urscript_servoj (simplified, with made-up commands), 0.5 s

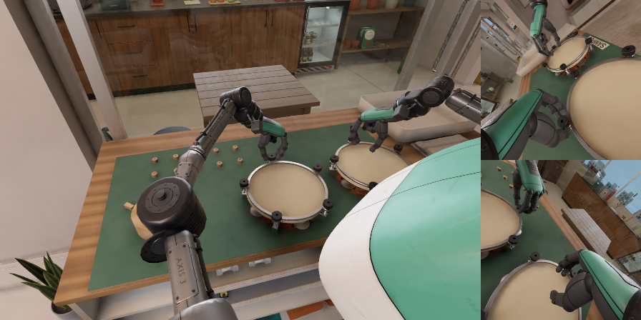R joints 117 66 -82 99 90 -68 8, 629 -269 121, -1 0 -100, 90 43 -1, 36, tips 15 21 124, 24 73 126, 7 72 125, -10 40 66, -22 39 60. L joints 110 15 -78 52 111 -75 -48, 683 -4 84, -1 -1 -100, -11 99 0, 20, tips 16 -29 124, 25 -63 125, 6 -64 126, -10 -41 56, -22 -42 51. Torso joints 113. Base. Camera 112 214 569, 75 -16 -64, -22 -98 -1
right: servoj([2.0333, 1.1602, -1.4232, 1.7293, 1.5755, -1.1905, 0.1431])
right: rq_move(159)
right: set_thumb([0.015, 0.021, 0.124])
right: set_index([0.024, 0.073, 0.126])
right: set_middle([0.007, 0.072, 0.125])
right: set_ring([-0.010, 0.040, 0.066])
right: set_little([-0.022, 0.039, 0.060])
left: servoj([1.9254, 0.2645, -1.3547, 0.9035, 1.9326, -1.3176, -0.8445])
left: rq_move(202)
left: set_thumb([0.016, -0.029, 0.124])
left: set_index([0.025, -0.063, 0.125])
left: set_middle([0.006, -0.064, 0.126])
left: set_ring([-0.010, -0.041, 0.056])
left: set_little([-0.022, -0.042, 0.051])
set_torso([0.113])
set_base([0.000, 0.000, 0.0000])

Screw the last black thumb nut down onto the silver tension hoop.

right: servoj([2.0339, 1.1605, -1.4227, 1.7284, 1.5763, -1.1909, 0.1419])
right: set_thumb([0.015, 0.021, 0.125])
right: set_ring([-0.010, 0.040, 0.065])
left: servoj([2.0521, 0.4219, -1.5378, 1.2800, 1.6804, -1.0596, -0.0237])
left: rq_move(170)
left: set_thumb([0.016, -0.024, 0.124])
left: set_index([0.025, -0.071, 0.125])
left: set_middle([0.006, -0.071, 0.126])
left: set_ring([-0.010, -0.040, 0.060])
left: set_little([-0.022, -0.041, 0.054])
set_base([0.000, 0.000, -0.0002])
